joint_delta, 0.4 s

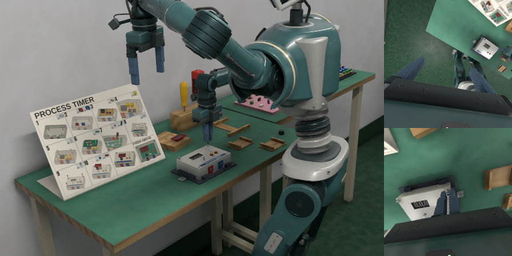R joints 58 27 -80 111 61 -95 97, 361 -57 81, 1 0 -100, -28 -96 0, 7. L joints 1 121 24 113 129 -98 33, 321 345 438, 0 0 -100, 0 -100 0, 110. Torso joints 449. Base. Camera -424 1418 818, 46 -80 -38, -87 -48 -4

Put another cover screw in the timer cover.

R493500495492491509495493 B500500500
